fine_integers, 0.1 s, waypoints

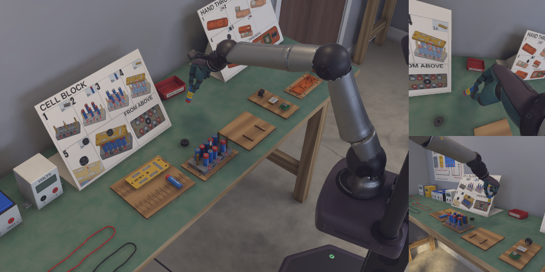R 675 -66 167, 20 23 -95, 72 -70 -2, 4, tips 15 34 124, 15 62 125, 7 45 63, -10 43 56, -22 42 51. Base. Camera 24 1193 1235, 32 -67 -68, -89 -45 2
67507,-6598,16694,-27480,-11533,-4123,435,1539,3388,12419,1544,6157,12472,659,4488,6311,-998,4341,5569,-2208,4155,5053,0,0,0

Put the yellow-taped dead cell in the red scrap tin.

76141,-13040,16672,-26369,-11404,-6270,0,1704,4794,11987,1753,4816,11997,656,4494,6308,-1008,4356,5557,-2177,4157,5042,-15,-4,1
